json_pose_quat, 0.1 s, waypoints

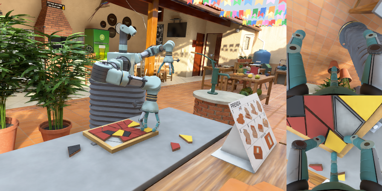R 264 -540 37, -6 -18 -98, 67 72 -18, 54, tips 0 -35 147, 30 18 147, -30 17 147. L 390 280 253, 0 0 -100, 26 -97 0, 142, tips 0 82 147, 71 -41 147, -71 -41 147. Base. Camera 287 -1550 454, -5 97 -23, 100 7 6
{"right": {"position": [0.264, -0.540, 0.037], "rotation": [0.003, 0.361, 0.928, -0.097], "gripper": 0.054, "thumb": [0.000, -0.035, 0.147], "index": [0.030, 0.018, 0.147], "middle": [-0.030, 0.017, 0.147]}, "left": {"position": [0.390, 0.280, 0.253], "rotation": [0.002, 0.991, 0.132, 0.000], "gripper": 0.142, "thumb": [0.000, 0.082, 0.147], "index": [0.071, -0.041, 0.147], "middle": [-0.071, -0.041, 0.147]}, "base": [0.000, 0.000, 0.000]}

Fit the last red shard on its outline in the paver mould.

{"right": {"position": [0.269, -0.544, 0.052], "gripper": 0.055, "index": [0.031, 0.018, 0.147], "middle": [-0.031, 0.018, 0.147]}, "left": {"rotation": [0.000, 0.992, 0.126, -0.001]}}
